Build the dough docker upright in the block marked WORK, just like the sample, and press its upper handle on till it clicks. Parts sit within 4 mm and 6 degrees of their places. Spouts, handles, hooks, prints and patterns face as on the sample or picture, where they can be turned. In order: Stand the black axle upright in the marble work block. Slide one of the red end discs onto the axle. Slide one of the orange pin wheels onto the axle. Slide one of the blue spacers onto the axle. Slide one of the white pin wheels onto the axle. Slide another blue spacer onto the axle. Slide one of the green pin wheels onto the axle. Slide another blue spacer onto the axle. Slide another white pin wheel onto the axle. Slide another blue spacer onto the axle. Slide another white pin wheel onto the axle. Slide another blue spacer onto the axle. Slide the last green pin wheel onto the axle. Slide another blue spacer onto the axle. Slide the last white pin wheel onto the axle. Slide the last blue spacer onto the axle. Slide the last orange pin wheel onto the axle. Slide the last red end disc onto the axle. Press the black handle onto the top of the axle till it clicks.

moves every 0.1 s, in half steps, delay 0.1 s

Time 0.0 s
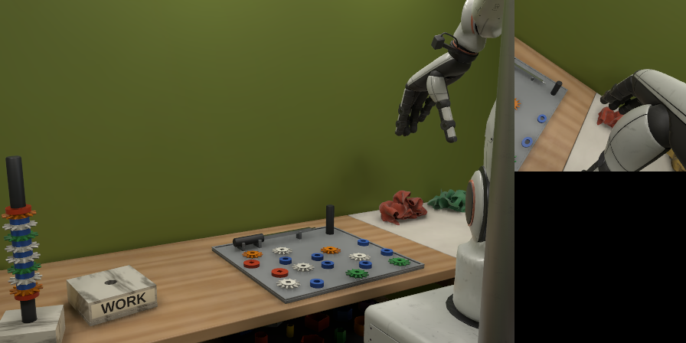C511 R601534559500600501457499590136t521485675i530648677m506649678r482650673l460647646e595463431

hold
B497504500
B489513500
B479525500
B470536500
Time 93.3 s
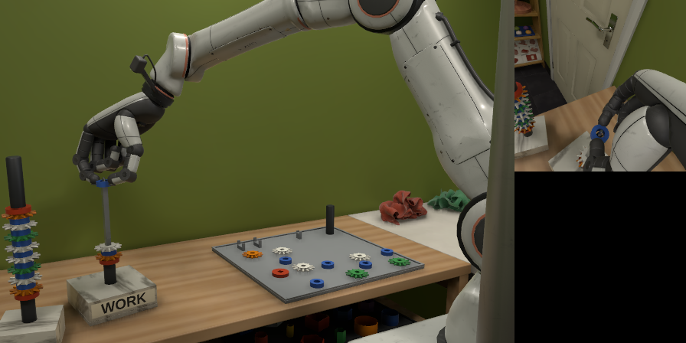C511 R425551488488594468410503543012t525542655i525587657m509562596r486558585l469557577e548474439

R503522498
R503532498
R503544500
R503554500
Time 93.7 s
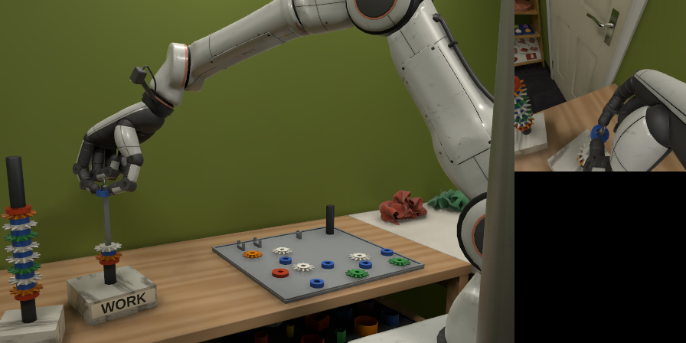C511 R425556488488594468410503543012t525542655i525587657m509562596r486558585l469557577e547474440

R504560499
R503562498
R503556498
R503546500
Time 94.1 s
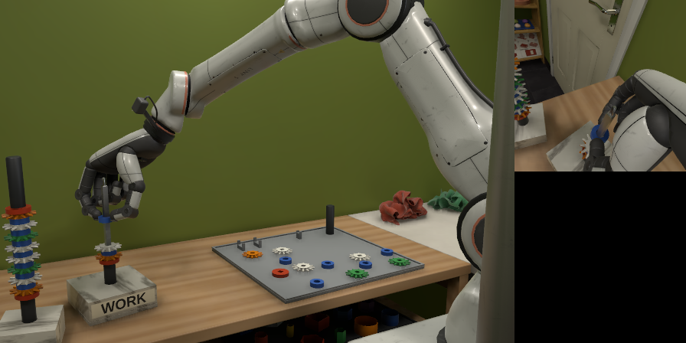C511 R425568488488594468410503543012t525542655i525587657m509562596r486558585l469557577e544477442

R504538499t501503499l501500500
R503526498
R502516499
R503506500
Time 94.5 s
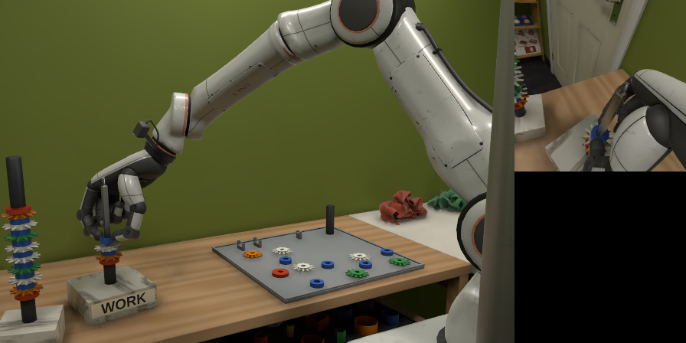C511 R425579488488594468410503543012t525542655i525587657m509562596r486558585l470557577e542478443

hold
hold
hold
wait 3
R504498499
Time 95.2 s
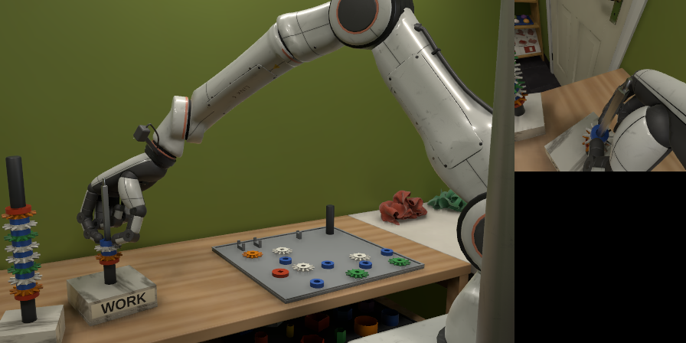C511 R425580488488594468410503543012t525542655i525587657m509562596r486558585l470557577e542479444

hold
hold
hold
R502496499t500501499i500499499
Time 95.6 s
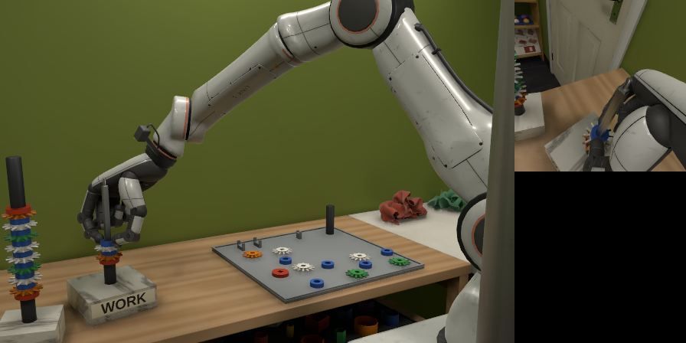C511 R425580488488594468410503543012t525542655i525587657m509562596r486558585l470557577e542479443

R502494499t499500500i500499500
R503494498t500499500i500501500
R504492499t500498500i500502500
R506488508i500503500
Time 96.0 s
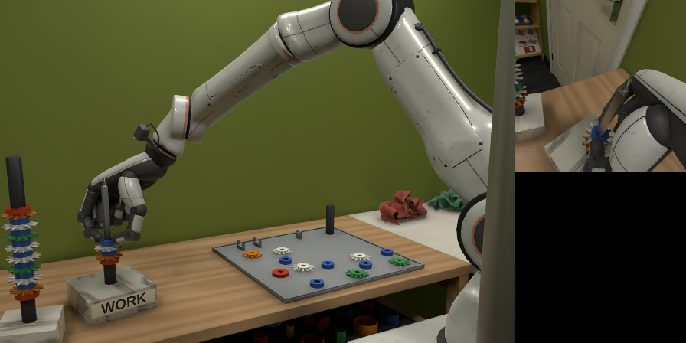C511 R425580488488594468410503543013t524541655i525588657m509562596r486558585l470557577e542478443

R512482518t500497500i500503500
R522480534t499492500i499509499m500500503r500500503l500500502
R530482545500502500500t498489506i498512502m500499506l501498504
R551484549500510500500t498493503m500500507r499501504l500499505
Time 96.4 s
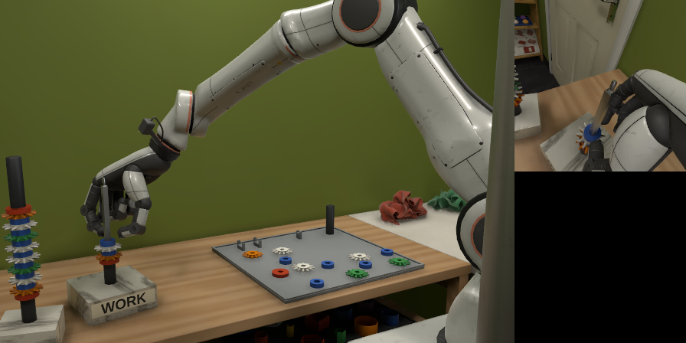C511 R427577492488594468410503543020t524536655i525593657m509562597r486558586l470557578e543478444

R573488544500520500500t499498501r500500503l501499503
R589490535502528499500m500500503r500500503l500500503
R593494524500534497500
R592494516502536496500i499500500r500499502
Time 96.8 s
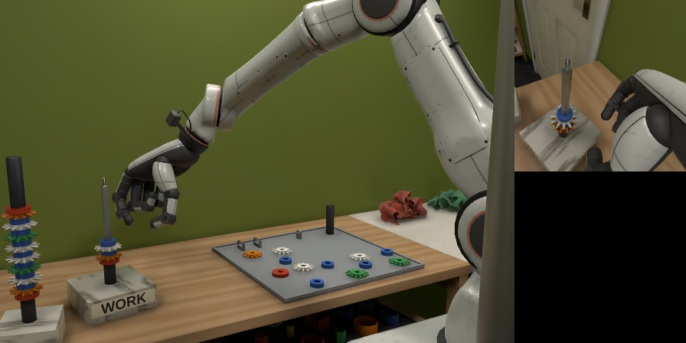C511 R441574502483594470416502555031t523530658i523602659m509562604r486558591l470555583e552473443

R587496513502536496500
R583498511502538496500r500499502
R576500509502538496500
R573500509502536496500
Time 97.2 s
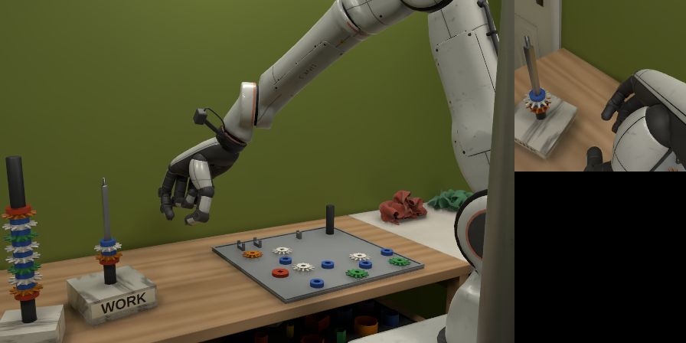C511 R460574506476594476436503576031t523530657i523602659m509562605r486557593l469555584e564466433

R570500508501536494500
R566502506501534494500
R561502506502532496500
R557504504502532496500
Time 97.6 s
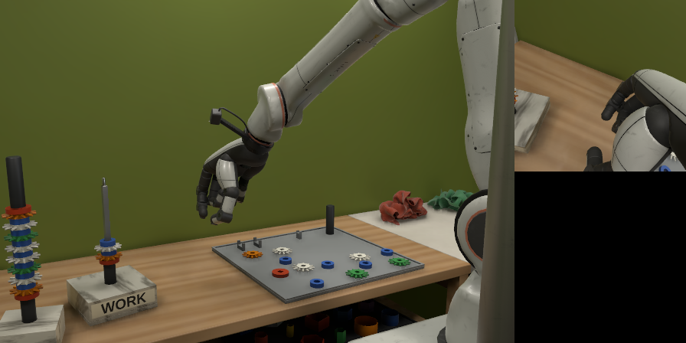C511 R475574508472595483459504591031t523530657i523602659m509562605r486557594l469555584e573463425

R555504505502532496500
R558506505501534494500
R561506506501536494500
R561506506502536496500
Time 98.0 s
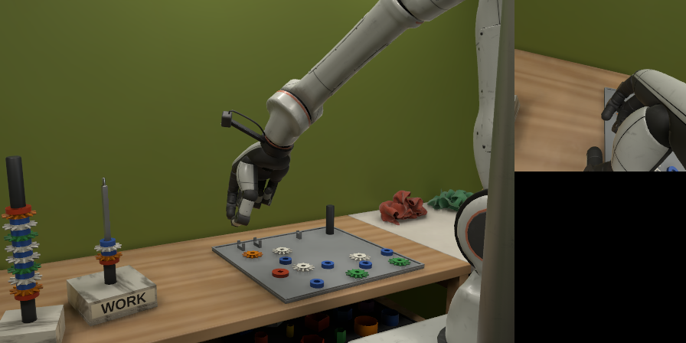C511 R487576510470595491483504598031t523530657i523602659m509562605r486557594l469555584e578462419

R562508507502538496500
R559510507502538496500
R559512507502536496500
R561514506502536496500
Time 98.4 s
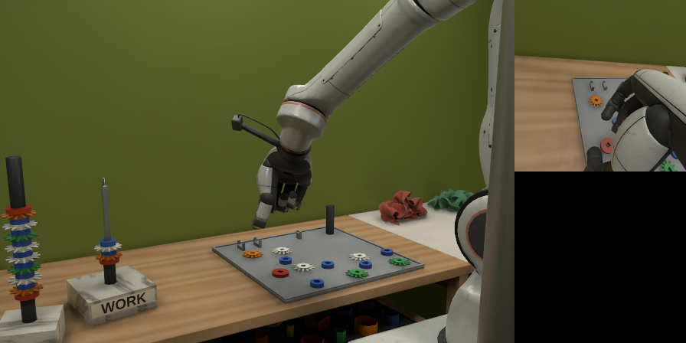C511 R500577511470595500511504599031t523530657i523602659m509562605r486557594l469555584e582462415

R561516506500538497500
R561518506500538497500
R562518507502538496500
R565520508502538496500
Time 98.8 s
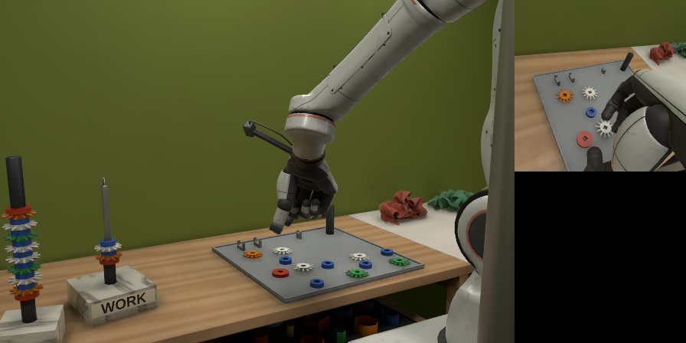C511 R512580513471596507535504594031t523530657i523602659m509562605r486557594l469555584e583462414

R566522506502538496500
R567524508500538497500
R570528508500538497500
R573532509499538496500
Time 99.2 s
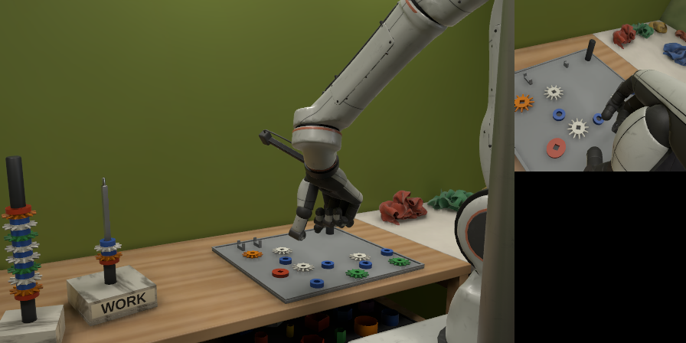C511 R526585515476596515560502580031t523530657i523602659m509562605r486557594l469555584e581462416

R576538509501538494500
R576544509502536496500
R571552510502532496500
R555554508500524497500
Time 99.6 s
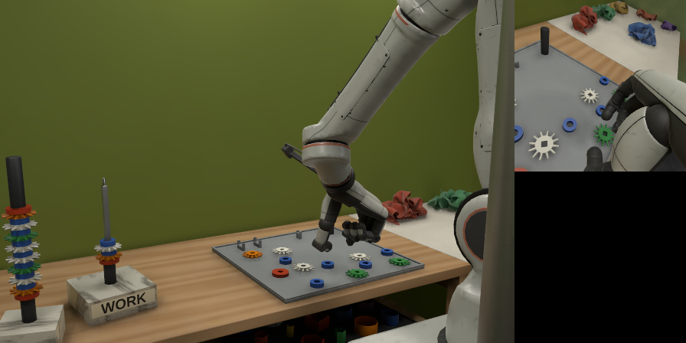C511 R545594518483596522582502557031t523530657i523602659m509562605r486557594l469555584e577463422

R537556504500514497500
R518548501
R507538499
R502520499
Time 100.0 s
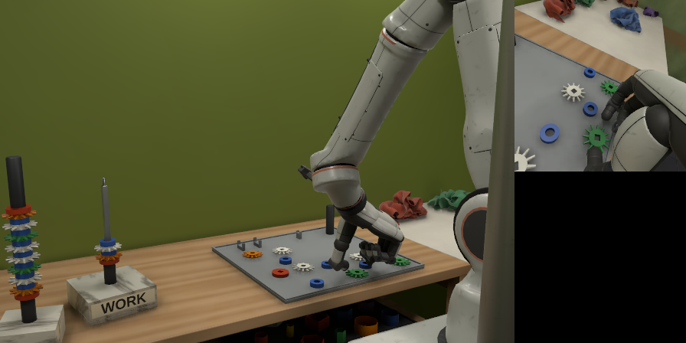C511 R553606519487596523588501548031t523530657i523602659m509562605r486557594l469555584e572465431

R500506500
hold
hold
hold
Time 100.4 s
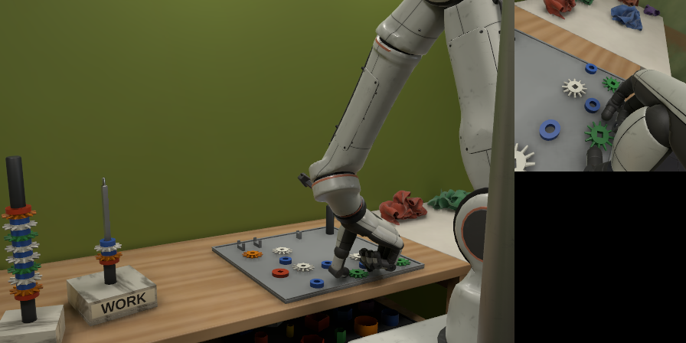C511 R553609519487596524588500547031t523530657i523602659m509562605r486557594l469555584e570465434

hold
hold
R500500500
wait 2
R502506499500504500500t501502497i501499497
R502514499500506500500t501505497i501496497
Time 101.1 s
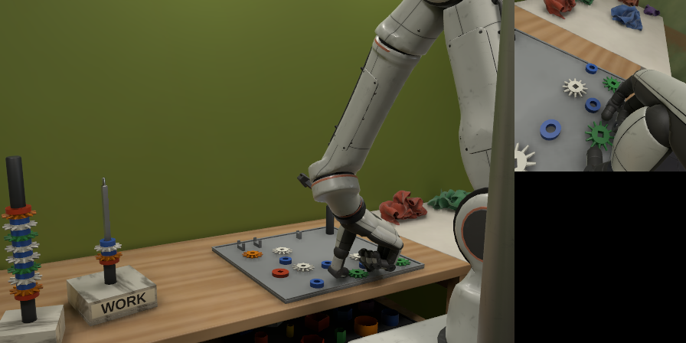C511 R553609519487596524588500547030t523530657i523602659m509562605r486557594l469555584e570466434

Rt501505498i501496498
R502504499i500495500
Ri500495500
Rt500502500i500499500
Rt500505499i500498499m500500498r500500498l501500498
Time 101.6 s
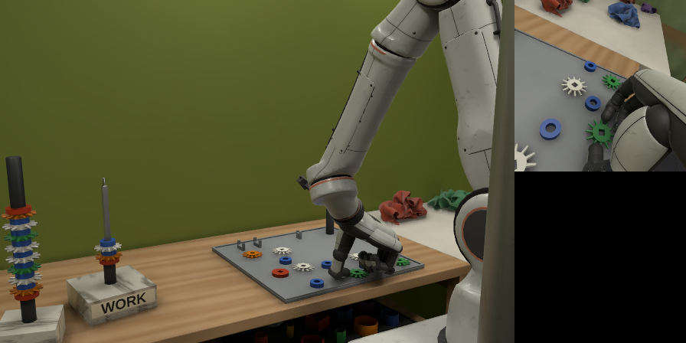C511 R553610519488596524589500545024t524535654i524598656m509562605r486557594l469555584e568466435

R502502499m500500496r500500496l501501496
R503494500t500505499m500500495r500500496
R503484500t500505499i501497499m500500495r500500496l500501496
R502472499t500505499i501496499m500500495r500500496l500501497
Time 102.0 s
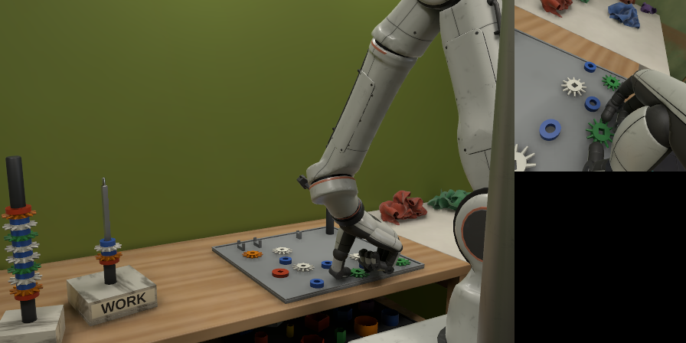C511 R553609519488596524589500545022t524537654i524598656m509562600r486557590l470556581e568466435

R500462500t500503499i500497499m500500496r500500496l500501497
R502466499i500497499m500501497r500501497
R502476499r499502498
R500488500
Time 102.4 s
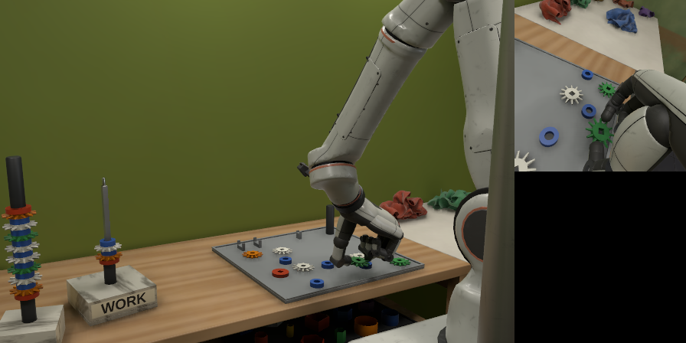C511 R553603519488596524589500545021t524537654i524597656m509562595r486558585l469558577e572464430

hold
Rr500501499l501500499
Rt500502500i500498500m500500499
R500496500
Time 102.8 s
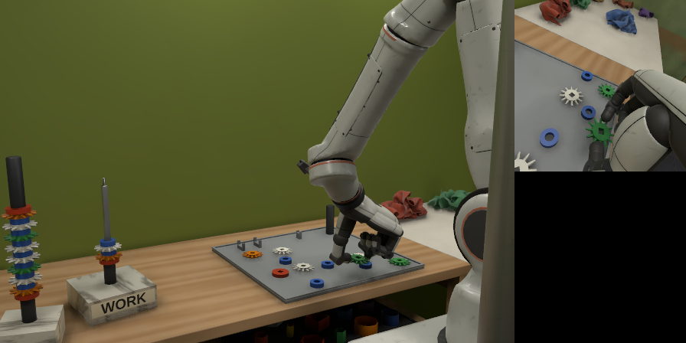C511 R553602519488596524589500545022t524537654i524597656m509563595r486559584l469558576e573464429

R490484497500498500500i500498499
R477470493500494500500
R459462489500490500500
R444460488500486500500t500503499r500500499
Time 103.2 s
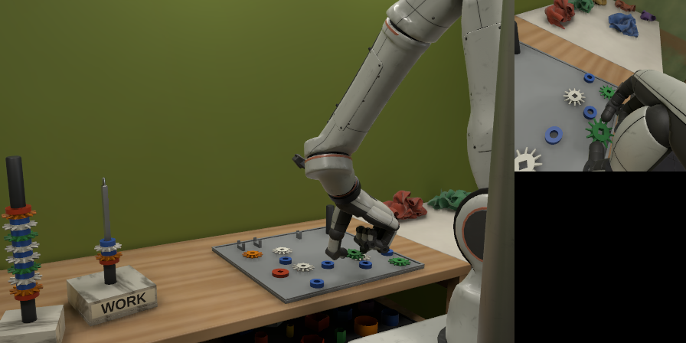C511 R549597518487596524588500548022t524537655i524597656m509563594r486559584l470558576e574463426

R429456485499480498500i500497499m500500499l500500499
R418452480499474498500
R407450479500468497500
R406452478500464497500m500500501l501500501
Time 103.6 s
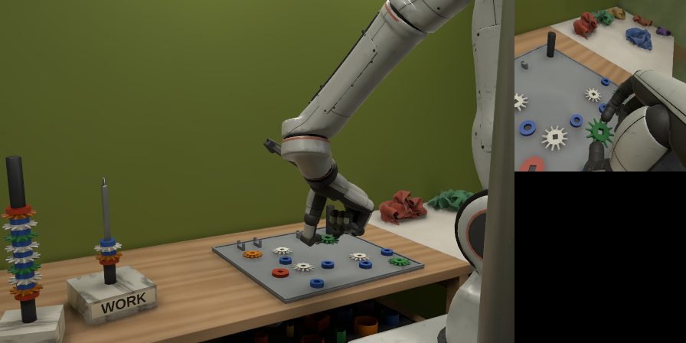C511 R533587514486597522579498562022t524537654i524597656m509563593r486559583l469558575e576463421

R407454479499462498500m500500502r500500501
R407454479499462498500
R411456481499462498500r500500501l500500501
R414458481499460498500m500500501
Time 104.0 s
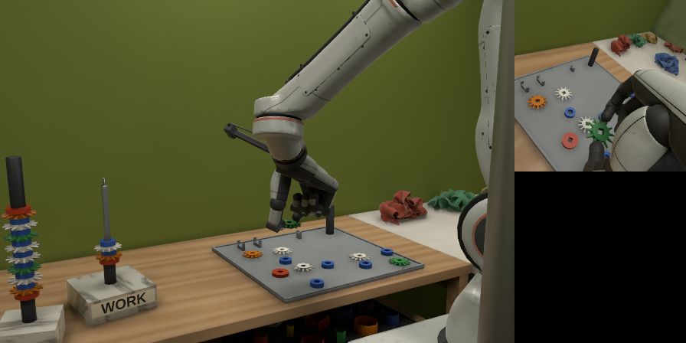C511 R512577509484597518559495581022t524537654i524597656m509563595r486559584l470558576e577462418

R417458482499460498500
R414458481499460498500
R414458481498462501500
R415458483500462500500
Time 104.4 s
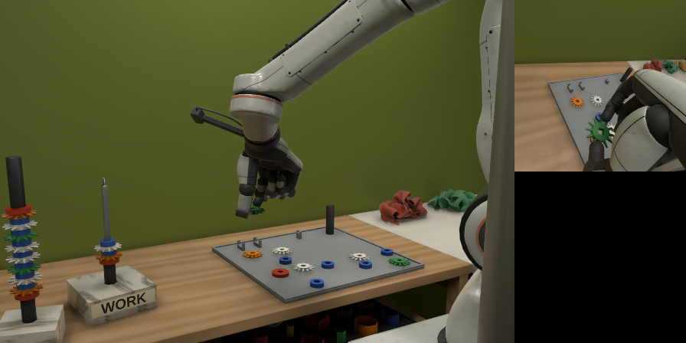C511 R496569505483598513536494593022t524537654i524597656m509563596r486559585l469558577e578462417

R414456481499460498500
R411456481499460498500
R408456481500462500500
R405456480500462500500
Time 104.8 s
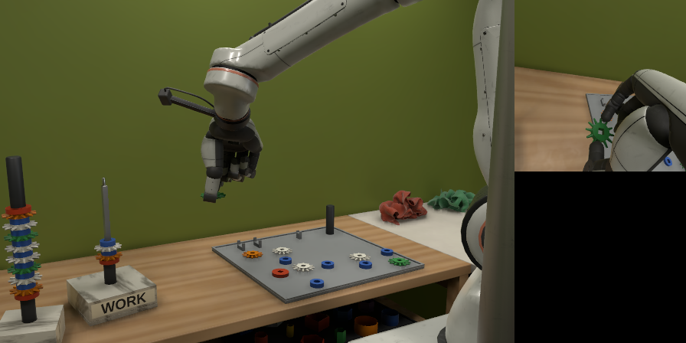C511 R476560501482598507508494600022t524537654i524597656m509563596r486559585l469558577e575462418

R404456479499464498500
R404456479499466498500
R407458479500470500500
R414464481501476502500
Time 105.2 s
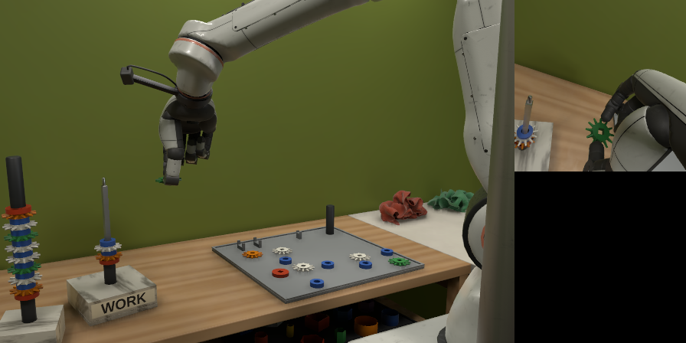C511 R452550495484599502478495598022t524537654i524597656m509563596r486559585l469558577e567464421

R428474483500482503500
R439482484500486503500
R456490489500492503500
R468496492
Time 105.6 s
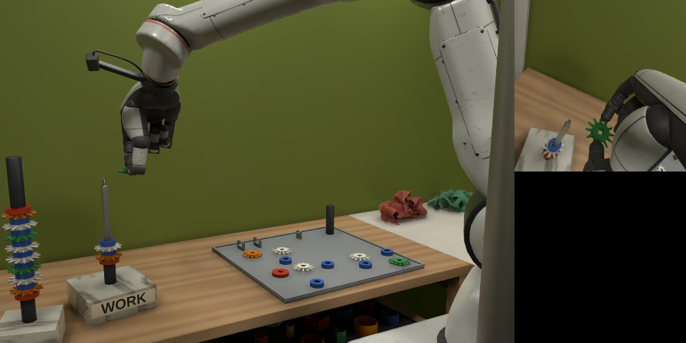C511 R438545492485599500467495594022t524537654i524597656m509563596r486559585l469558577e558466424

R485498494
hold
Rt500502499i500498499m500500498r499500499l501500499
hold
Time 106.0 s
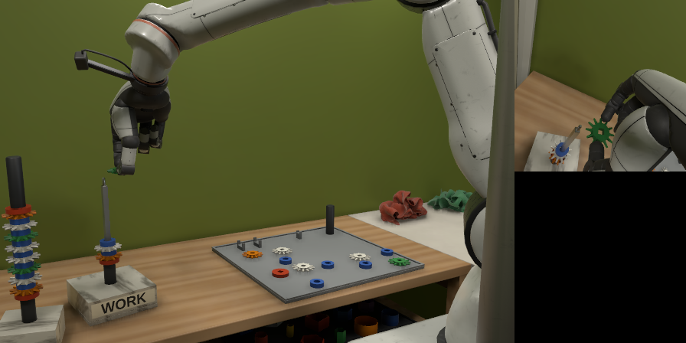C511 R434545490484599500466495594022t524537654i524597656m509563596r486559585l469558577e555467424

hold
R503498500
hold
R504498502
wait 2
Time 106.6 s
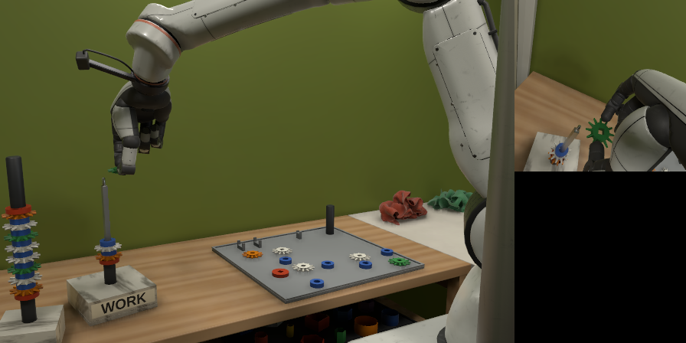C511 R434545491484599500466495594022t524537654i524598656m509563594r486559584l469558576e555467424

hold
R491498495500498500500
R479498489
R472498487497498500500
R473500488
